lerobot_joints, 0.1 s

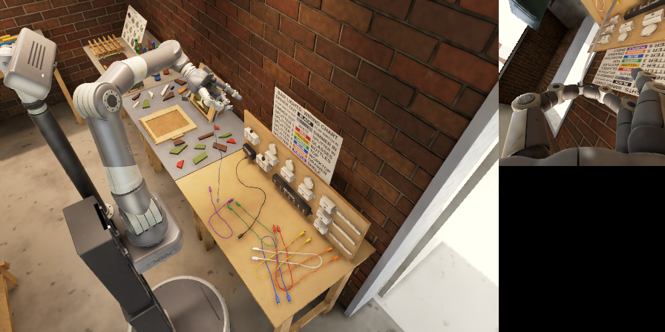R joints -94 18 -57 95 -79 113 -47, 495 149 1535, 33 -79 -51, 73 56 -39, 5, tips 0 -17 158, 30 95 176, 0 12 161, -30 94 176. Torso joints 986. Base. Camera 19 -713 2280, 38 56 -74, 83 -56 0
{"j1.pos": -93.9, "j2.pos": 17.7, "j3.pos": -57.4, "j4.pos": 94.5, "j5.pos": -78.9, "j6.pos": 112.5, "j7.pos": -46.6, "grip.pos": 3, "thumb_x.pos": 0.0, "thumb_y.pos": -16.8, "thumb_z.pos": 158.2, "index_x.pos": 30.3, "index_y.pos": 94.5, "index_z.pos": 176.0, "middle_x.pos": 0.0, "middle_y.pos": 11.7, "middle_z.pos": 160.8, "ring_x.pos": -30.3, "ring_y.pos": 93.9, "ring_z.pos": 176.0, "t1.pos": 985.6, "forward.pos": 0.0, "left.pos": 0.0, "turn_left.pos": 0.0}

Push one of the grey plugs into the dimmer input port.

{"j1.pos": -92.7, "j2.pos": 12.1, "j3.pos": -53.3, "j4.pos": 105.2, "j5.pos": -74.5, "j6.pos": 97.9, "j7.pos": -31.1, "grip.pos": 0, "thumb_x.pos": 0.0, "thumb_y.pos": 0.2, "thumb_z.pos": 147.2, "index_x.pos": 30.3, "index_y.pos": 94.4, "index_z.pos": 175.8, "middle_x.pos": 0.0, "middle_y.pos": -14.3, "middle_z.pos": 142.7, "ring_x.pos": -30.3, "ring_y.pos": 94.3, "ring_z.pos": 175.8, "t1.pos": 985.6, "forward.pos": 0.1, "left.pos": 0.0, "turn_left.pos": 0.0}
